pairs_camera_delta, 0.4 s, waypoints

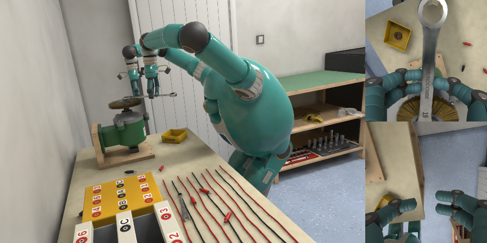R -247 -135 1440, 12 95 30, -20 -27 94, 27, tips 0 -23 130, 12 22 131, -12 22 131. L -127 -102 1153, 4 94 34, -8 34 -94, 14, tips 0 18 129, 12 -13 130, -12 -13 130. Base. Camera 1282, -12 -95 -29

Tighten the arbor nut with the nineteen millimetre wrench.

R: position x=+0 y=+0 z=+0 grip=+1 thumb thumb_x=+0 thumb_y=+0 thumb_z=+0 index index_x=+0 index_y=+0 index_z=+0 middle middle_x=+0 middle_y=+0 middle_z=+0 | L: position x=-4 y=+1 z=-1 rotation rx=+0.0 ry=+0.0 rz=+0.1 grip=-14 thumb thumb_x=+0 thumb_y=-9 thumb_z=-4 index index_x=+0 index_y=+7 index_z=-3 middle middle_x=+0 middle_y=+9 middle_z=-5
